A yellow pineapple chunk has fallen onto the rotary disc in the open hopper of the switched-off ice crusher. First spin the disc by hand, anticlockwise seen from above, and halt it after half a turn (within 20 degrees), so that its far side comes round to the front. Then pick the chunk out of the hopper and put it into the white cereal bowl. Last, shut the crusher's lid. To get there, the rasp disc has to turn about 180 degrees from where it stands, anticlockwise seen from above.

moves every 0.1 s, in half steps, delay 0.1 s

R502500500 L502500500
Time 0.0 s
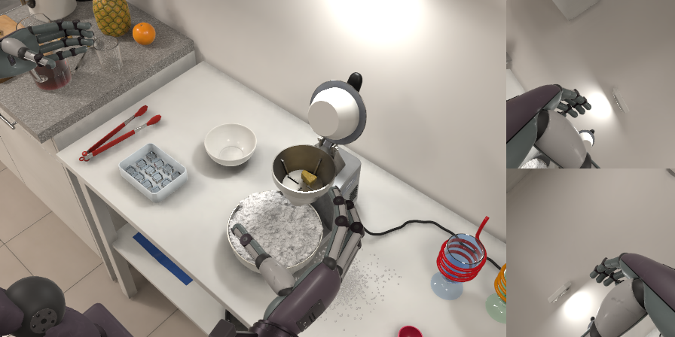C549 R508642352481499598594471518114t515476637i521609641m504609641r487610636l472611618e437684231 L415644447597489480478486403114t515524637i521391641m504391641r487390636l472389618e335668347

Lt508495502i500496499m500499500
Lt538472503i502482494m500491500r500495499l500499500
Lt566435490i503471487m500467495r498482496l497494496
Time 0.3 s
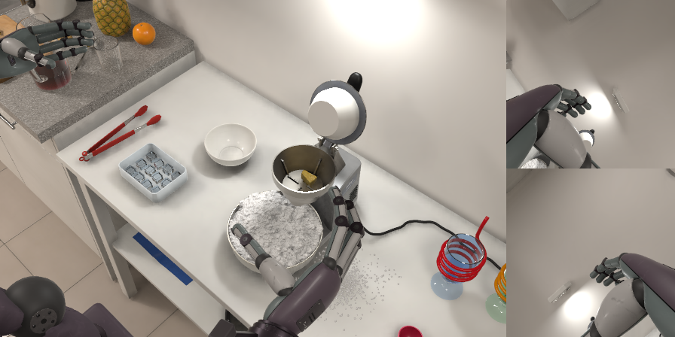C549 R508642352481499598594470518114t515476637i521609641m504609641r487610636l472611618e437684231 L415644447597489480478486403114t520522639i521388640m504390641r487390636l472389618e335668347

Lt562403466i505460475m500458490r497466489l494487491
Lt519391447i504474482m500454478r495462483l489479483
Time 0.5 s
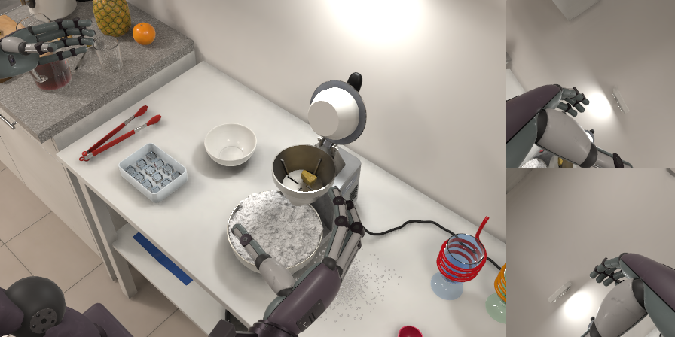C549 R508642352481499598594470518114t515476637i521609641m504609641r487610636l472611618e437684231 L415644447597489480478486403100t569483636i523368632m504369639r486378634l471388618e335668347

Lt484419455i502487490m500474484r496472483l489479481
Lt473457476i501491491m500486489r498486489l493489490
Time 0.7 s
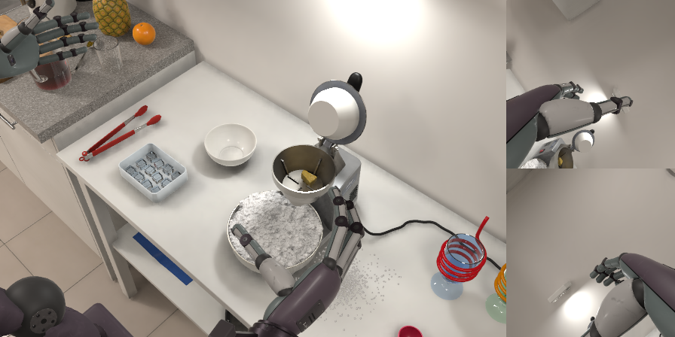C549 R508642352481499598594470518114t515476637i521609641m504609641r487610636l472611618e437684231 L415644447597489480478486403051t588409597i526348617m504340625r483351622l464375608e335668347

Lt482487496i499499499r499493493
Lt494507506i491528520m499524516r500510508l500501501
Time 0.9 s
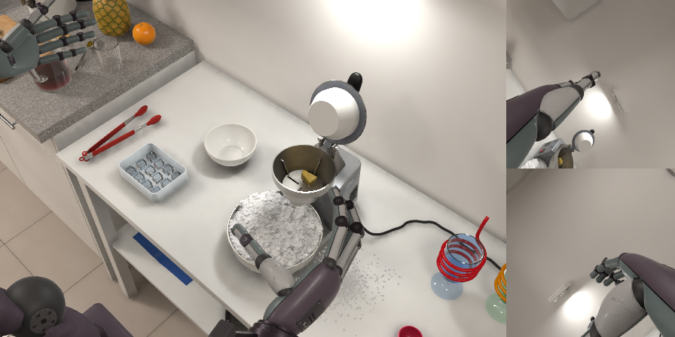C549 R508642352481499598594470518114t515476637i521609641m504609641r487610636l472611618e437684231 L415644447597489480478486403032t568385585i527344614m504333620r482343615l460369602e335668347

Lt492525513i488570535m500591521r503563525l502530516
Lt482543512i491595526m502626480r507614498l511580509
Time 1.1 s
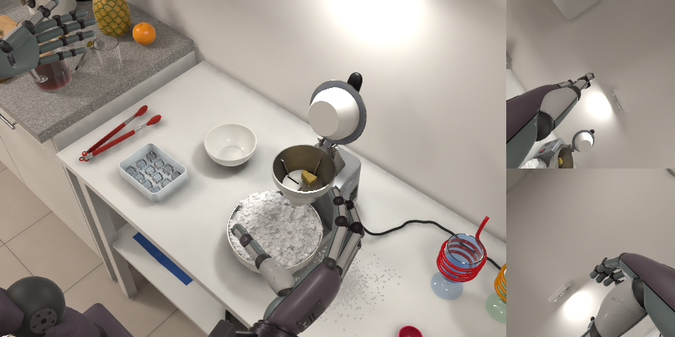C549 R508642352481499598594470518114t515476637i521609641m504609641r487610636l472611618e437684231 L415644447597489480478486403020t563388590i521360627m503347631r482348620l460370603e335668347

Lt467553501i498579507m503600443r509608449l516595471
Lt468544493i501546495m503543442r507561436l514566448
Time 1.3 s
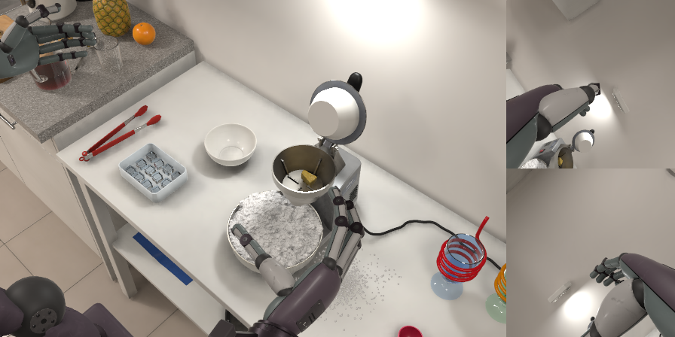C549 R508642352481499598594470518114t515476637i521609641m504609641r487610636l472611618e437684231 L415644447597489480478486403000t551415598i514425648m504446625r486435630l466426619e335668347

Li501518495l507523456
Lt490512495i500505498l503502483
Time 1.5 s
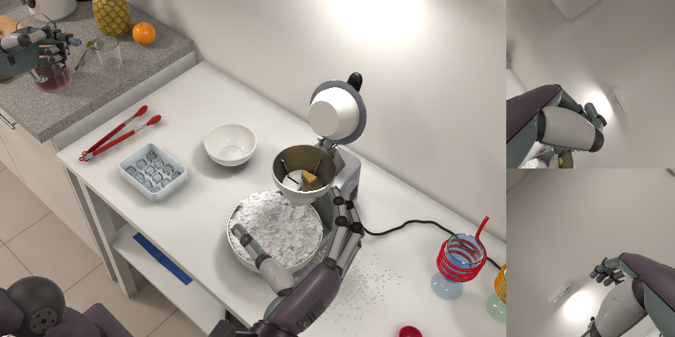C549 R508642352481499598594470518114t515476637i521609641m504609641r487610636l472611618e437684231 L415644447597489480478486403000t529445593i516452643m506465584r491468579l476469575e335668347

Lt495505498i500504498m500500497r500499494l502500493
L514500503503502503500i500503499m500500498l501499495
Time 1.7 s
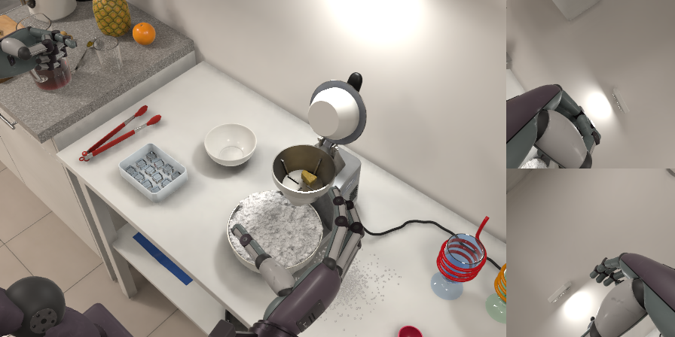C549 R508642352481499598594470518114t515476637i521609641m504609641r487610636l472611618e437684231 L415644447597489480478486403000t524451590i516455642m506465582r491469574l478470567e335668347

L531504508510502509500
L557506513518504517500r500500499
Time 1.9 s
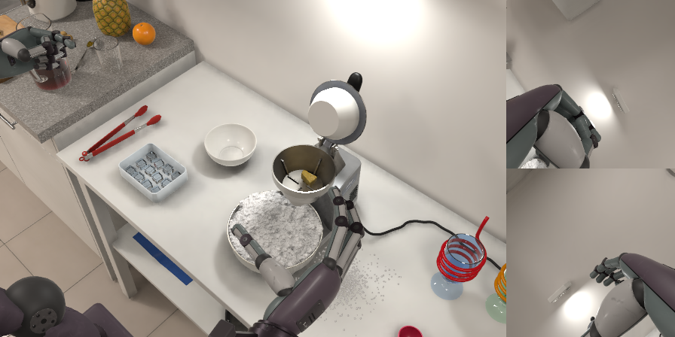C549 R508642352481499598594470518114t515476637i521609641m504609641r487610636l472611618e437684231 L416644447597490479478487403000t522453590i516457641m506465580r491468571l478469563e335668348

L580510517527508523500
L596512519534510529500
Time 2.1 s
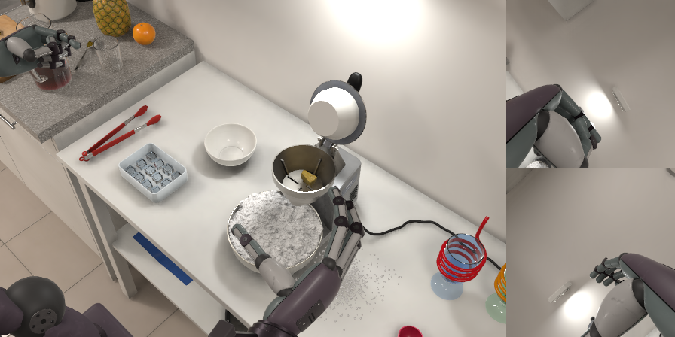C549 R508642352481499598594470517114t515476637i521609641m504609641r487610636l472611618e437684231 L420645448597496478478490403000t522453590i516458641m506465580r491468570l478469563e337666351

L606514521538510530500
L609514520540510531500
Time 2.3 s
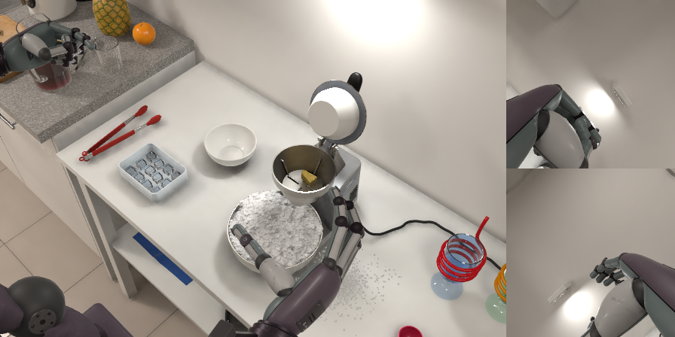C549 R508642352482499598594470517114t515476637i521609641m504609641r487610636l472611618e437684231 L427646450597506475475497403000t522453590i516458641m506465580r491468570l478469563e339664356

L609518520539510533500
L607522517539510533500
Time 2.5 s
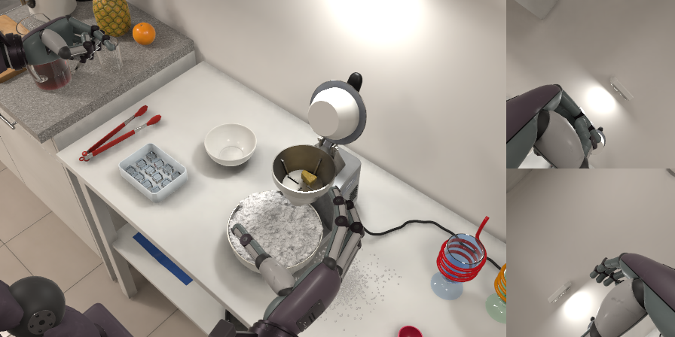C549 R508642352482499598594471517114t515476637i521609641m504609641r487610636l472611618e437684231 L436648451595517474472506404000t522453590i516458641m506465580r491468570l478469563e342661361

L606526515539508533500
L605532510539508533500
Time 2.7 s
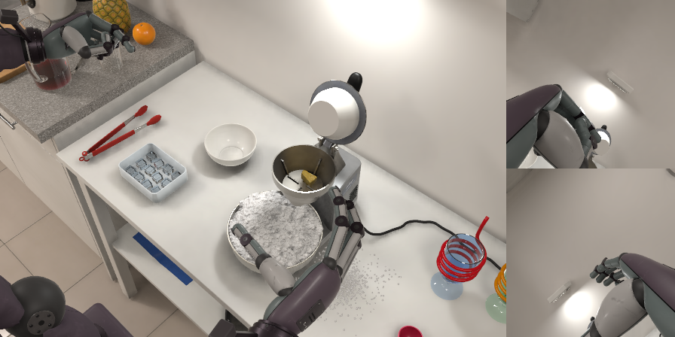C549 R508642352482499598594471517114t515476637i521609641m504609641r487610636l472611618e437684231 L444650453592529473469513406000t522453590i516458641m506465580r491468570l478469563e345658365

L603536508540510531500
L602542506539510533500
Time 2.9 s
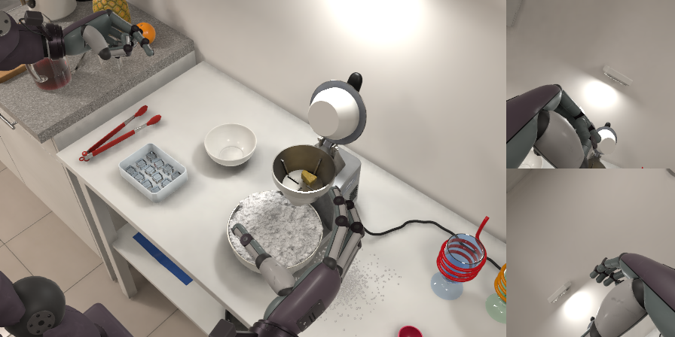C549 R508642353482499598594471517114t515476637i521609641m504609641r487610636l472611618e437684231 L452653454588540475465520408000t521453590i516458641m506465580r491468570l478469563e349656369

L598548503539510533500
L597554500539510533500
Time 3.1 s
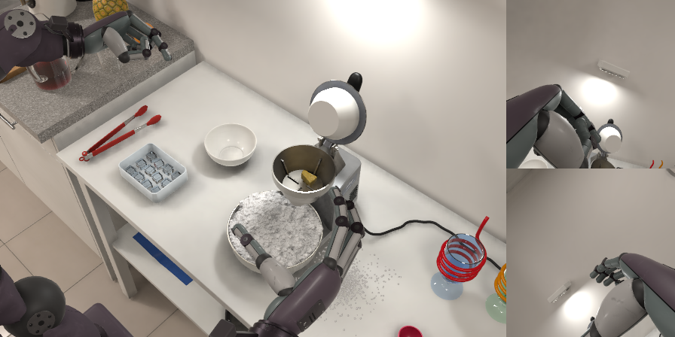C549 R508642353482499598594471517114t515476637i521609641m504609641r487610636l472611618e437684231 L459657455583550477460526412000t521453590i516458641m506465580r491468570l478469563e353654372

L594560495539510533500
L591566492540510531500
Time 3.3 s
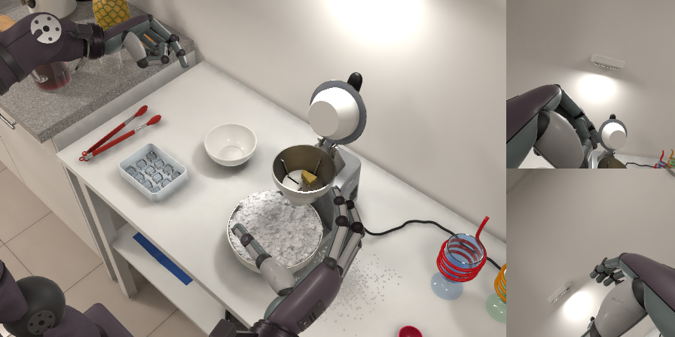C549 R508642353482499598594471517114t515476637i521609641m504609641r487610636l472611618e437684231 L466662455578560481455531416000t521453590i516458641m506465580r491468570l478469563e357652374

L587572489540510531500
L586580487540510531500
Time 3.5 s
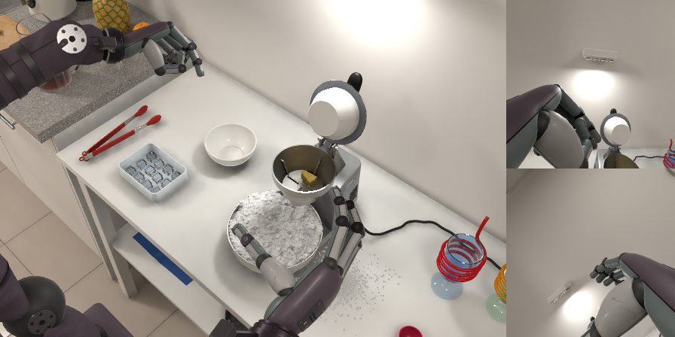C549 R508642353482499598594471517114t515476637i521609641m504609641r487610636l472611618e437684231 L473668455571568485450535421000t521453590i516458641m506465580r491468570l478469563e361651376

L583586484539510533500
L581594482539510533500
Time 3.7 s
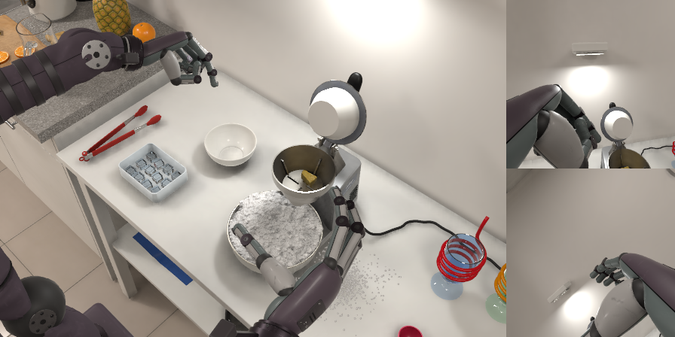C549 R508642353482499598594471517114t515476637i521609641m504609641r487610636l472611618e437684231 L480675454565576491444538426000t521453590i516458641m506465580r491468570l478469563e364650378

L580600479539510533500
L576596478536508530500
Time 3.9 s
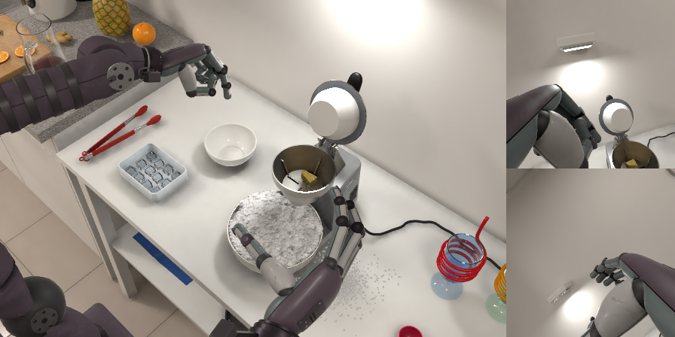C549 R508642353482499598594471517114t515476637i521609641m504609641r487610636l472611618e437684231 L485682453557582498439540432000t521453590i516458641m506465580r491468570l478469563e368649380

L569586481530508526500
L562576483525508523500
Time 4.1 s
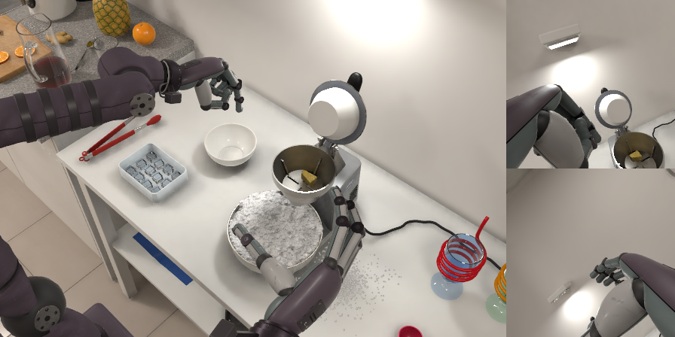C549 R508642353482499598594471517114t515476637i521609641m504609641r487610636l472611618e437684231 L491690452549587505434541437000t521453590i516458641m506465580r491468570l478469563e372648381

L560572484521508522500
L562576485519508523500
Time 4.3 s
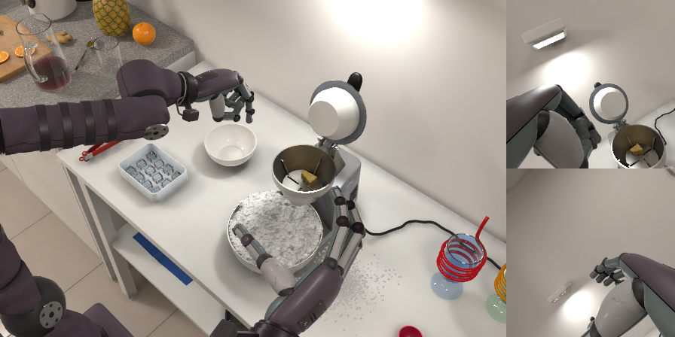C549 R508642352482499598594471517114t515476637i521609641m504609641r487610636l472611618e437684231 L496696452543590509430540441000t521453590i516458641m506465580r491468570l478469563e376648384

L564582485516508525500
L571586487512508526500
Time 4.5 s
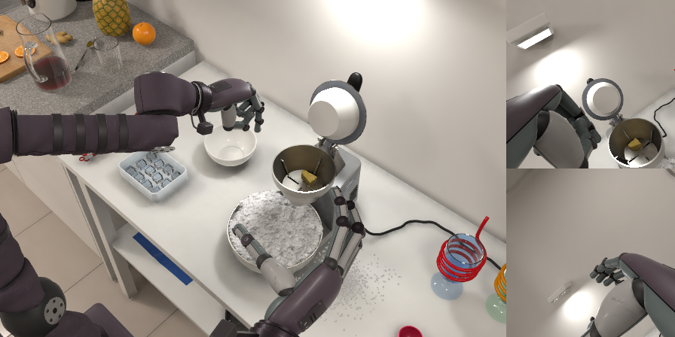C549 R508642352482499598594471517114t515476637i521609641m504609641r487610636l472611618e437684231 L500703451537592513426538445000t521453590i516458641m506465580r491468570l478469563e379649390

L576590493506506526500
L583592499499504527500
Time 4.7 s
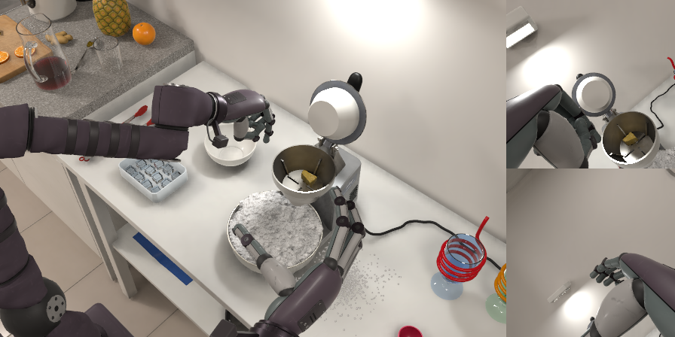C549 R508642352482499598594471517114t515476637i521609641m504609641r487610636l472611618e437684231 L505710450530594515422533447000t521453590i516458641m506465580r491468570l478469563e382652400

L582594501491502527500
L574584502489502526500e589568614
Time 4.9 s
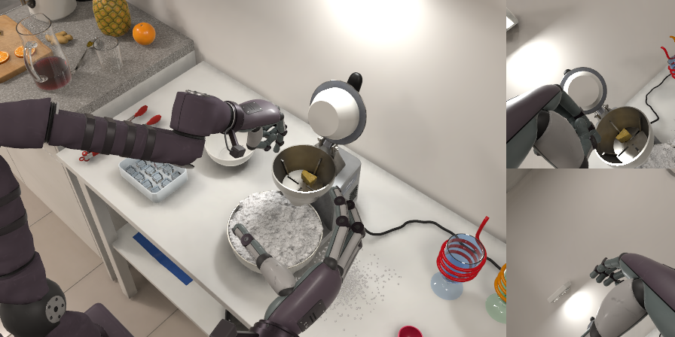C549 R508642353482499598594471517114t515476637i521609641m504609641r487610636l472611618e437684231 L511717450523596514419527448000t521453590i516458641m506465580r491468570l478469563e388656411

L560570501488500522500
L539546500492500515500
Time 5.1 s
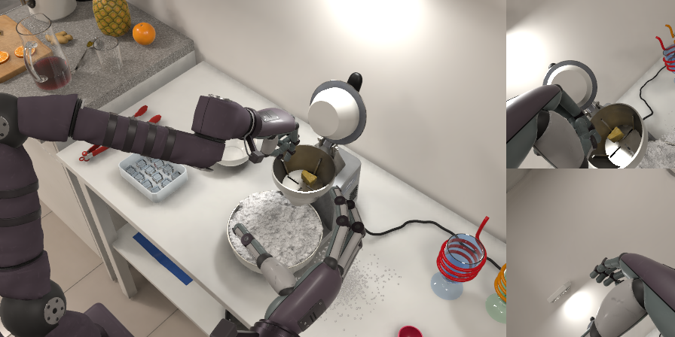C549 R509642353482499598594471517114t515476637i521609641m504609641r487610636l472611618e437684231 L517724450517598510417519447000t521453590i516458641m506465580r491468570l478469563e395662419

hold
L506510500
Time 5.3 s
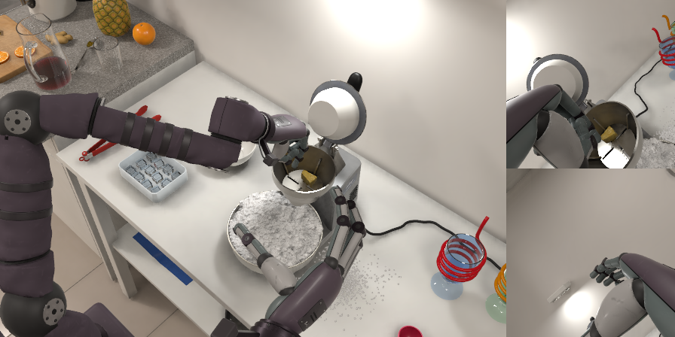C549 R509642353482499598594471517114t515476637i521609641m504609641r487610636l472611618e437684231 L520728450512599508417515447000t521453590i516458641m506465580r491468570l478469563e398664422

hold
hold
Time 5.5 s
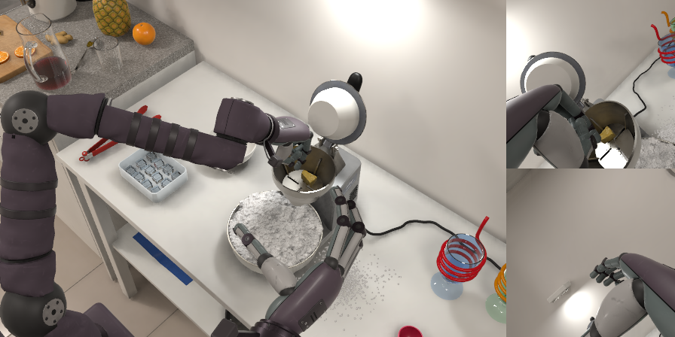C549 R509642353482499598594471517114t515476637i521609641m504609641r487610636l472611618e437684231 L521729450512599508417514447000t521453590i516458641m506465580r491468570l478469563e399664422

hold
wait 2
L498498500
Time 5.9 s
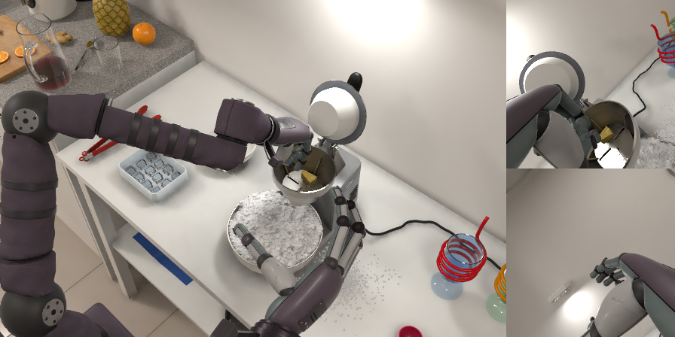C549 R509642353481499598594471518114t515476637i521609641m504609641r487610636l472611618e437684231 L521729450512599508417514447000t521453590i516458641m506465580r491468570l478469563e399664422

hold
L498496500
hold
L498498500
hold
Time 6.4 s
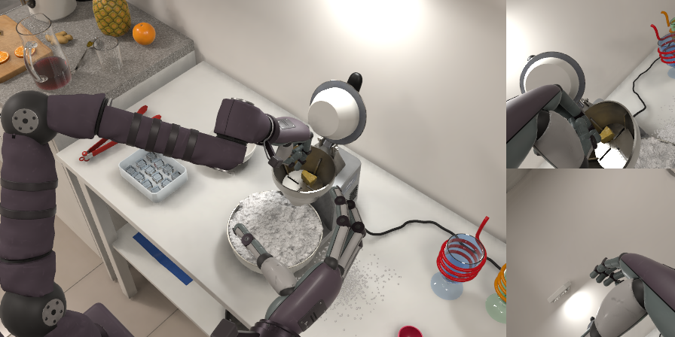C549 R509642353481499598594471518114t515476637i521609641m504609641r487610636l472611618e437684231 L521729450512599508417514447000t521453590i516458641m506465580r491468570l478469563e399664422

hold
L500518502494502509500
L501538502488502515500
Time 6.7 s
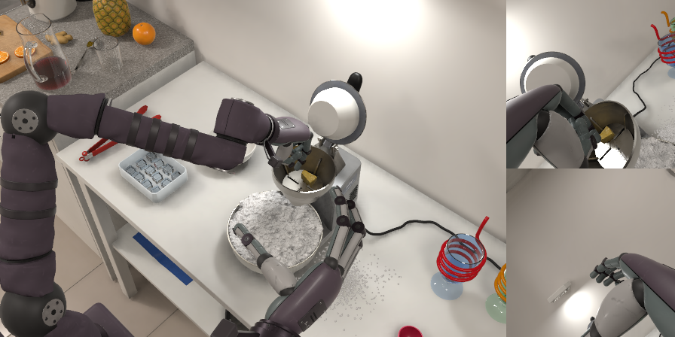C549 R509642353481499598594471518114t515476637i521609641m504609641r487610636l472611618e437684231 L520729450511599507417513447000t521453590i516458641m506465580r491468570l478469563e399664423

L503556503482502522500
L505564503477502525500
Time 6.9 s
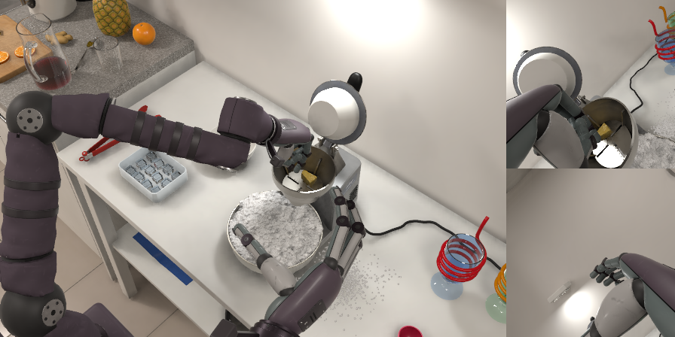C549 R509642353481499598594471517114t515476637i521609641m504609641r487610636l472611618e437684231 L520733450506600502416506447000t521453590i516458641m506465580r491468570l478469563e402667425

L503564503475502527500
L502562500474500528500
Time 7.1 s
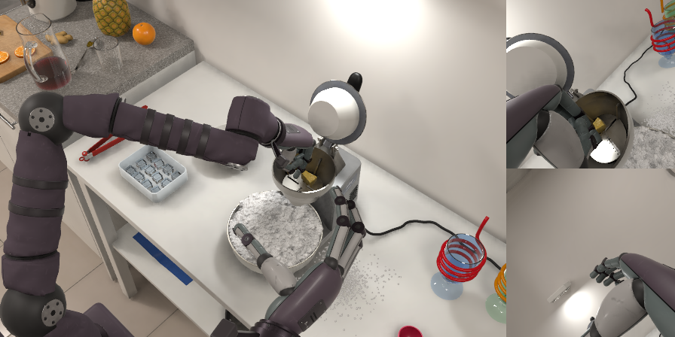C549 R509642353482499598594471517114t515476637i521609641m504609641r487610636l472611618e437684231 L521739450499600496415497447000t521453590i516458641m506465580r491468570l478469563e406671428

L499556498477500527500
L497548497480500522500e538544528
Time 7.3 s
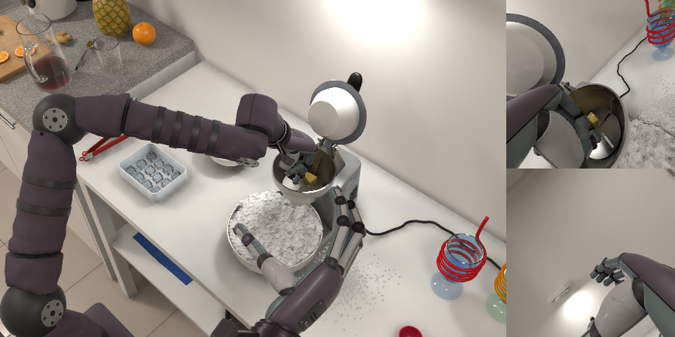C549 R509642353482499598594471517114t515476637i521609641m504609641r487610636l472611618e437684231 L520743450491599489416487447000t521453590i516458641m506465580r491468570l478469563e410674431

L497538497
L497530497492500506500
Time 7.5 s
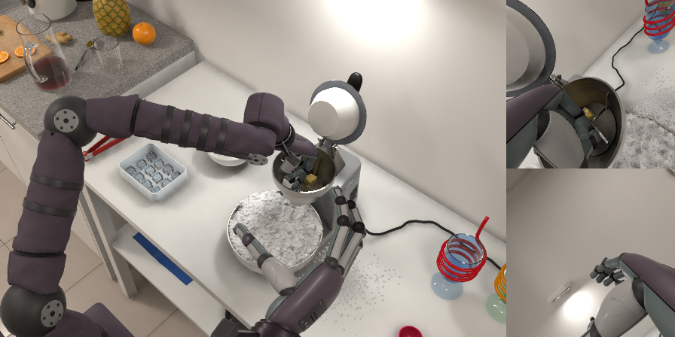C549 R509642353482499598594471517114t515476637i521609641m504609641r487610636l472611618e437684231 L520747449487598484417480448000t521453590i516458641m506465580r491468570l478469563e412677433

L498520500
hold
